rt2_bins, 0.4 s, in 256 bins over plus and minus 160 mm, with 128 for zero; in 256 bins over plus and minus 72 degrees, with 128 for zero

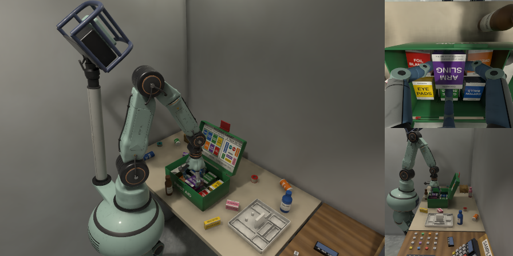R 255 -84 98, -3 0 -100, 50 87 -2, 63, tips 0 -40 146, 35 20 146, -33 19 146. Base. Camera -372 -780 962, 57 64 -51, 75 -67 -1

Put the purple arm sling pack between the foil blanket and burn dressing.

0 127 128 97 128 128 128 168 128 128 128 128 127 128 128 128 128 128 128 128
